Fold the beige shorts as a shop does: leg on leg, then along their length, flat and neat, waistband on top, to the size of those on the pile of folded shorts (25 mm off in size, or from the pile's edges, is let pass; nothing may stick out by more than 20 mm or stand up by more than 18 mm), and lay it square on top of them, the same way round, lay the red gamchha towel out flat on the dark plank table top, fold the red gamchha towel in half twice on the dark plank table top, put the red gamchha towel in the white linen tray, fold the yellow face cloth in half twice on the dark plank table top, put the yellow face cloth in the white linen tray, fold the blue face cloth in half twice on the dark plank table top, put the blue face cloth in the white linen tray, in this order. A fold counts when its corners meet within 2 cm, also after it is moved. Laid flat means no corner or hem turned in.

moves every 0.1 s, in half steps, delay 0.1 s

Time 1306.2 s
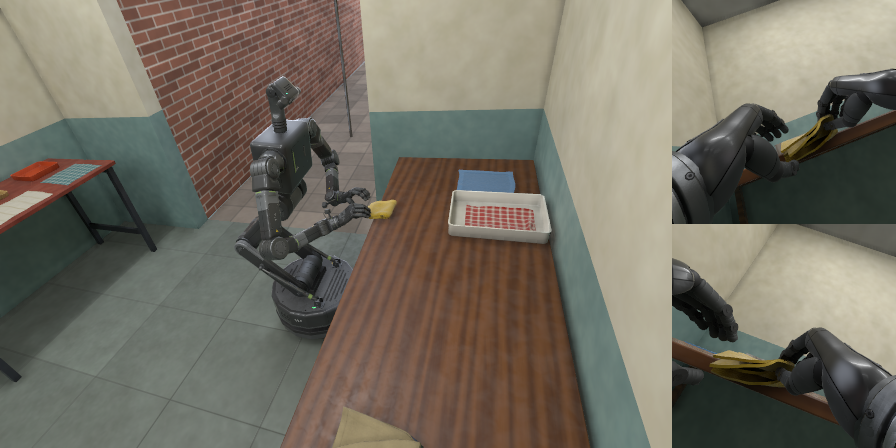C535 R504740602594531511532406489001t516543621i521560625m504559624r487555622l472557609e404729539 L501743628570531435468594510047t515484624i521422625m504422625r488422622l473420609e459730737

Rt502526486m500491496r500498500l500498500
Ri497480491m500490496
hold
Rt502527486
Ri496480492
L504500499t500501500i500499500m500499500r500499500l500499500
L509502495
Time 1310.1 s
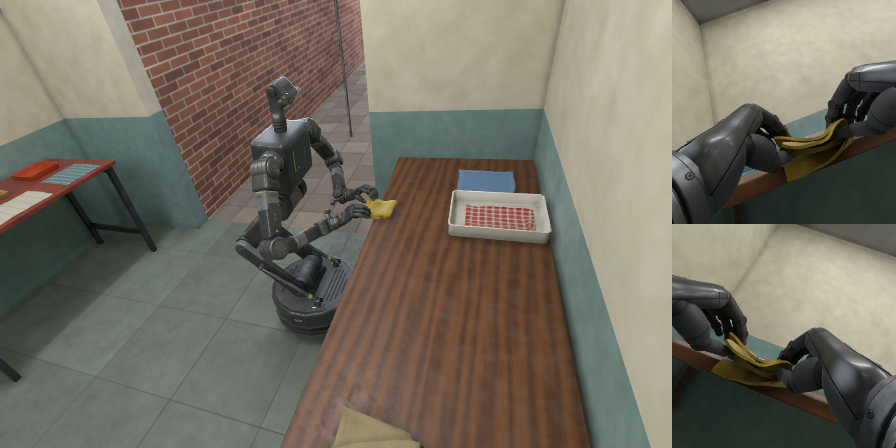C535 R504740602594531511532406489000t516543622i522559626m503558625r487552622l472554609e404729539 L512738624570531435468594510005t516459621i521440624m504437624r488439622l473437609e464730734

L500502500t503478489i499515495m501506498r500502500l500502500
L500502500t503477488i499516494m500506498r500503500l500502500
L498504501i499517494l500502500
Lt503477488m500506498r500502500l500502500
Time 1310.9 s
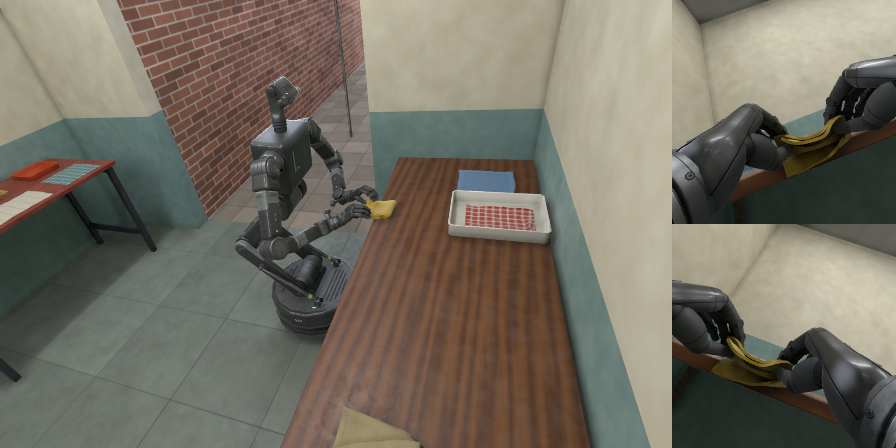C535 R504740602594531511532406489000t516543622i522559626m503558625r487552622l472554609e404729539 L512739624570531435468594510002t516457622i520440625m504441624r488444622l473442609e464731734

Li501520493r500501500
L500500500t504474487l500501500
Li500520492m501507497r500501500l500501500
Lt503473486i497520492m501508497r500502500l500502500
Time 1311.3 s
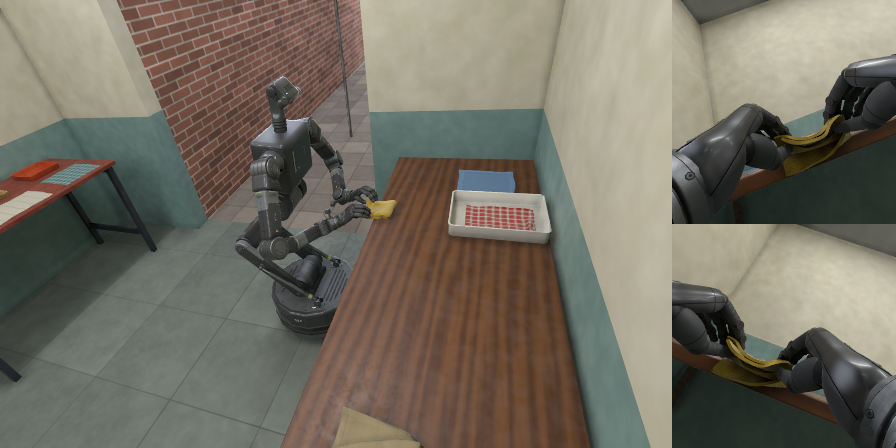C535 R504740602594531511532406489000t516543622i522559626m503558625r487552622l472554609e404729539 L512740624570531435468594510001t517457622i523441626m504441624r488445622l473443609e464731734

hold
hold
Lm500508497
R502498499 L502498499t504473486
R504490499501500504500 L502490499501500502500
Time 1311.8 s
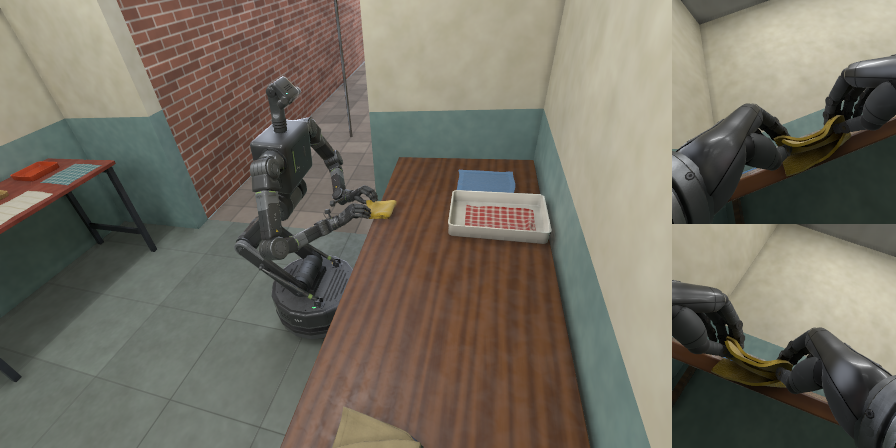C535 R504740602594531511532406489000t516543622i522559626m503558625r487552622l472554609e404729539 L512740624570531435468594510001t515457622i520440626m504442624r488447622l473445609e464731734

R506480498502500506500 L504480499502500506500i500522491r500501500
R509468497503498509500 L508468499503500509500m501508496l500501500
R513460496504498511500 L512462498504500511500t504472485m501509496
R516458492504500513500l500499500e510488484 L514458498504500513500e513490506
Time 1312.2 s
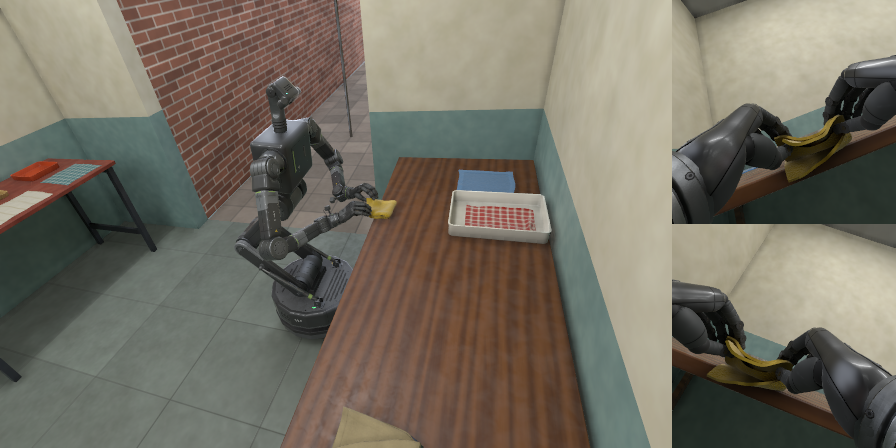C535 R505736602593535512536408488000t516543622i522559626m503558625r487552622l472554609e404728538 L513736624568535436464592512001t517457622i523441626m504442625r488448622l473445609e464730735

R519460494504500513500r500499500 L517460494504500513500
R521462493505500515500 L521460493504500513500
R523462492505500515500 L525464492505500515500
R525466492505500515500 L525466492505500515500
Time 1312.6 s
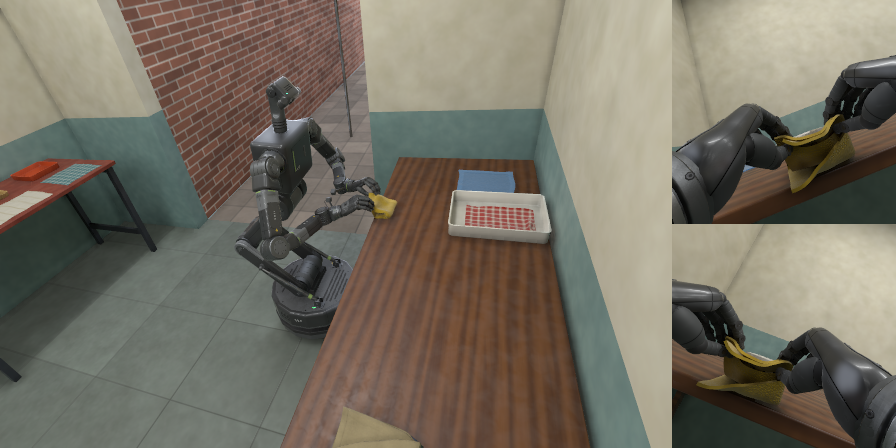C535 R509728601589543514545412485000t516543622i522559626m503558625r487551622l472553609e406726536 L516728623565543437455588514001t517457622i523441626m505442625r488448622l473446609e467729735

R527468491505500515500 L527468491505500515500
R527472491505500515500 L527472491505500515500
R527474491505500515500 L527474491506500517500
R525478492506500517500 L527476491506500517500
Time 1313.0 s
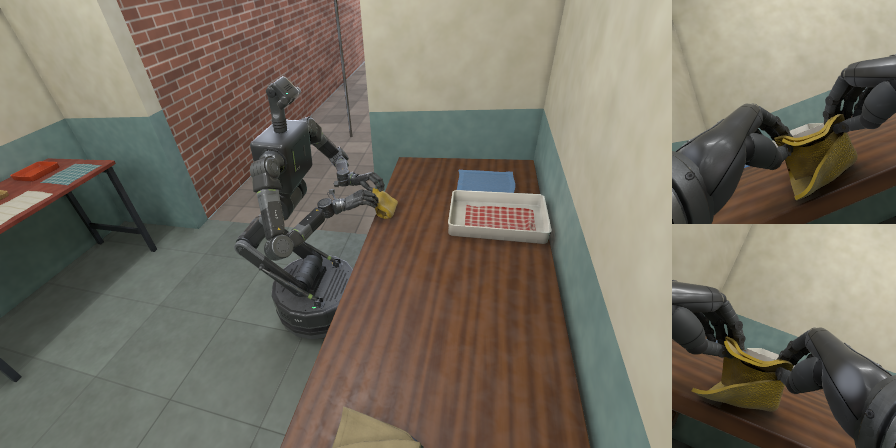C535 R514723599584552515554418482000t516543622i522559626m503558625r487551622l472553609e411724534 L521723621560552439446582518001t517457623i523441626m505442625r488448622l473446609e472727734

R527480491506500517500 L527478491505500515500
R528480491505500515500 L527480491505500515500
R528482491505500515500 L527482493505500515500
R527484491505500515500 L529484492505500515500e542476488
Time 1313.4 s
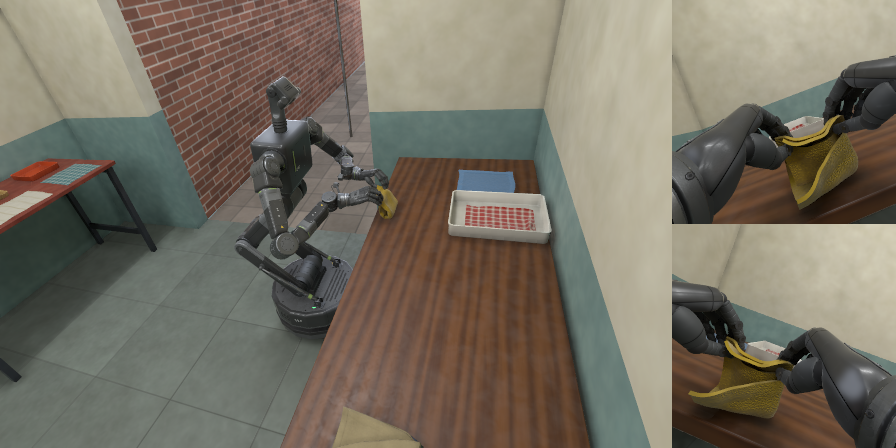C535 R519719597578560517563425480000t515543622i522559626m503558625r487551622l472553609e417721532 L526719619553560441438575520001t516458623i523442626m505443625r488448622l473446609e479724731

R527486491505500515500 L529488492505500515500
R527488491503500516500 L527490491505500515500
R527490491503500516500e537474490 L525492492506500517500
R525492492505500515500e535474491 L525492492506500517500
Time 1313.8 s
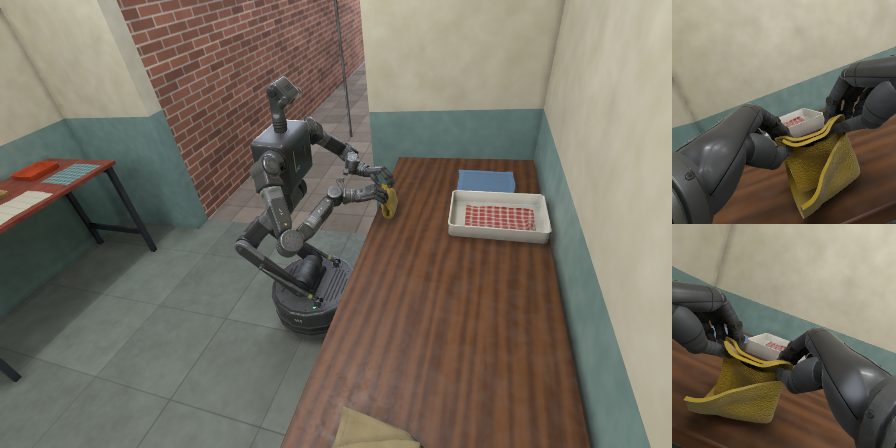C535 R524717596571568519570432478000t515543622i522558626m503558625r487551622l472553609e424717530 L531717618547568443430568523001t516458623i523442626m505443624r488448622l473446609e486720729

R523494492505502515500 L525494492505500515500
R519496494504500513500 L519494494504500511500
R513494496503500509500 L513494496503500509500
R507496496502500506500
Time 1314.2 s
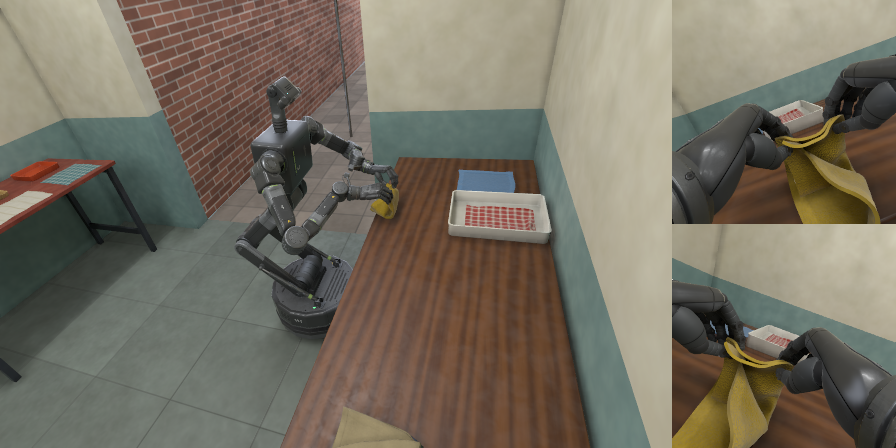C535 R529717594564573522576440476000t515543622i522558626m503558625r487551622l472553609e430713529 L536717616540573445424560525001t516458623i523442626m505443624r488448622l473446609e492717726

R502496499
hold
hold
hold
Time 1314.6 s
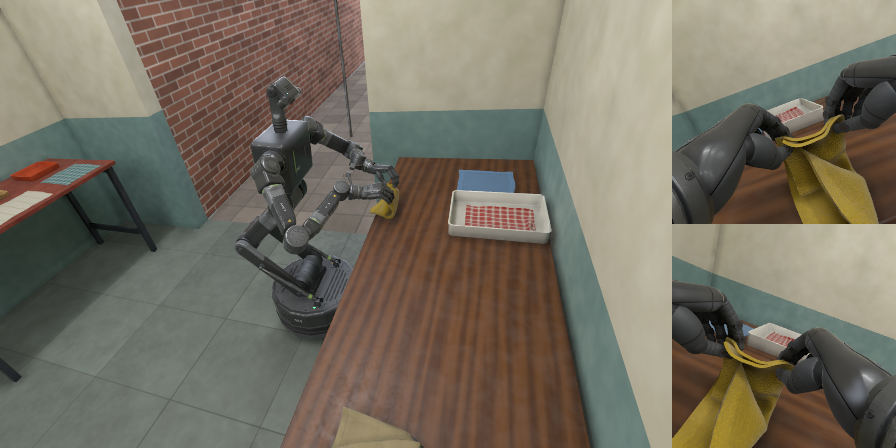C535 R529717594563574522577442475000t515543622i522558626m503558625r487551622l472553609e431712529 L536717616539574446423558525000t516458623i523442626m505443624r488448622l473446609e493716725

hold
R496498501 L496498501
R494498502
hold
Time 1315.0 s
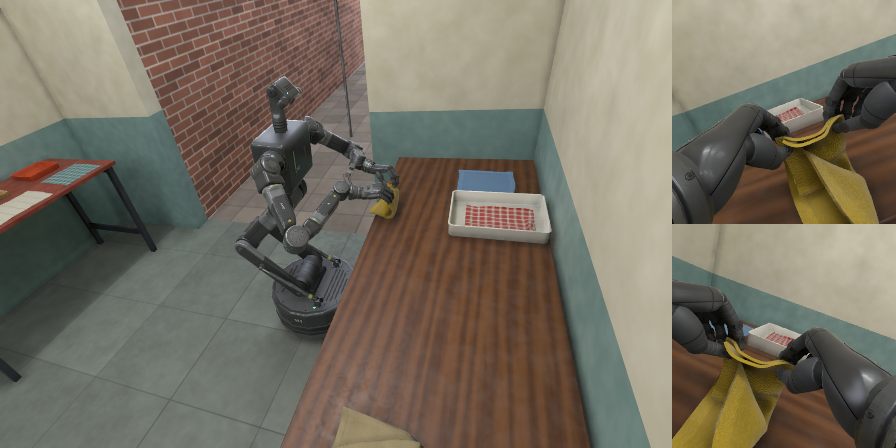C535 R529717594563574522577442475000t515543622i522558626m503558625r487551622l472553609e431712529 L536717616539574446423559525000t516458623i523442626m505443624r488448622l473446609e493716725

hold
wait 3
R492498503499500496500 L492498503499500496500
R487498504497500492500 L485498505496500493500
R477500506496500489500 L475500508494500489500
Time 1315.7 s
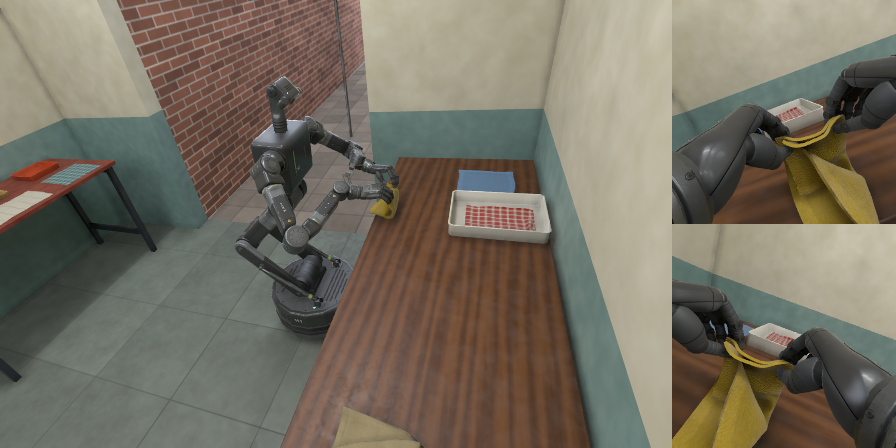C535 R528717594564574522577441475000t515543622i522558626m503558625r487551622l472553609e430713529 L536717616539574445423559525000t516458623i523442626m505443624r488448622l473446609e493716726

R469500508496500487500 L470500510496500487500
R466502511495500485500 L466502511495498485500
R466502513494500483500 L465502509494500483500e469518514
R468506513494500483500 L465506509494500483500e467516515
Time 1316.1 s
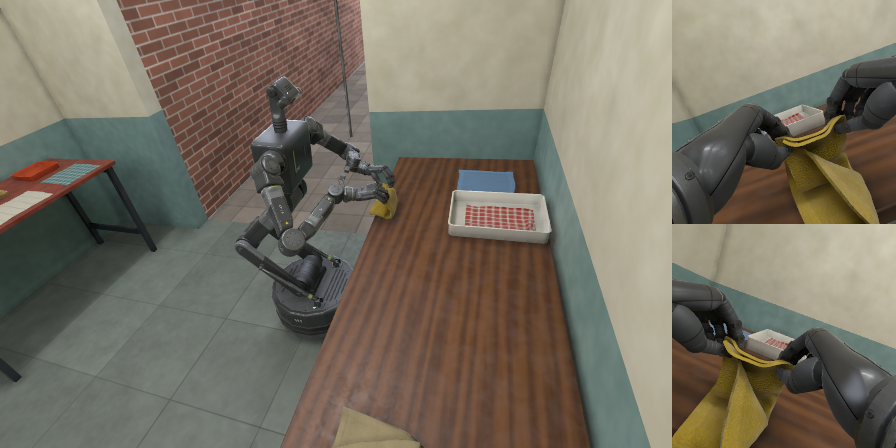C535 R524717596570569519571434477000t515543622i522558626m503558625r487551622l472553609e425716530 L531717618545569443429566523000t516458623i523442626m505443624r488448622l473446609e487720728

R468510511494500483500m501490496 L468508511494500483500
R468516511494500483500 L468516511494500483500
R468520511494500483500i498478491e461518509 L470520510494500483500
R470524510494500483500t504529485e463516508 L470524510494500483500
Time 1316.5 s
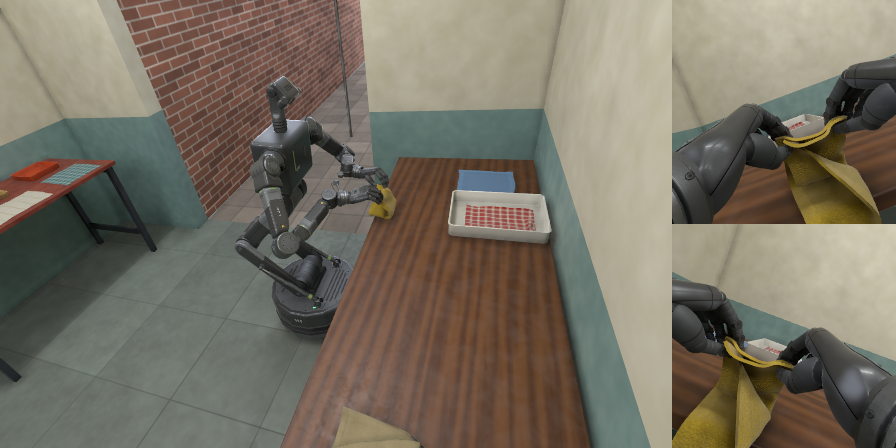C535 R518718598578561517563425480000t515543622i522558626m503558625r487551622l472553609e418721532 L525718620553561441437575520000t516458623i523442626m505443625r488448622l473446609e480723731

R472524509494500483500 L472524509494500483500r500501500
R473528509495500485500 L473528509494500483500
R475528508495500485500 L477528508495500485500
R481524506496500487500r500499500l500499500 L481524506496500487500
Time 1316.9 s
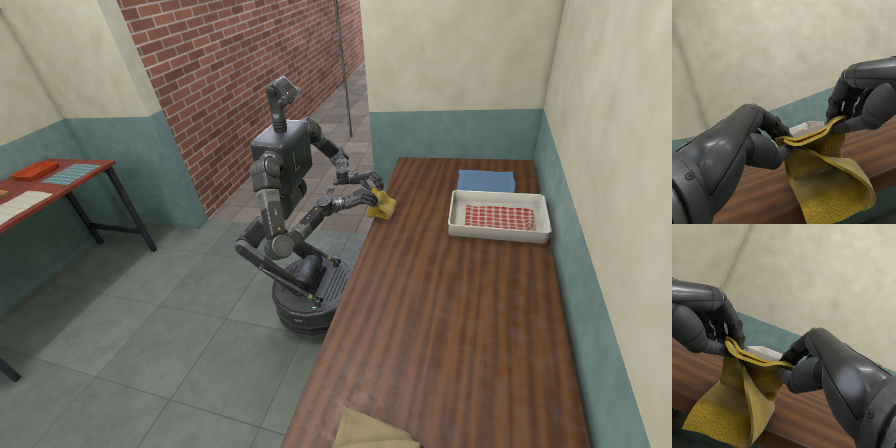C535 R512723599584552515554418483000t513543622i517559626m503557625r487551622l472553609e410724534 L519723622560552439446582517000t516457623i523442626m505443625r488448622l473446609e471727734

R487518504496500489500i503476490m502490495 L487518504497500491500l500501500
R494510502 L492510503498500494500
Lm500509496
R500500500
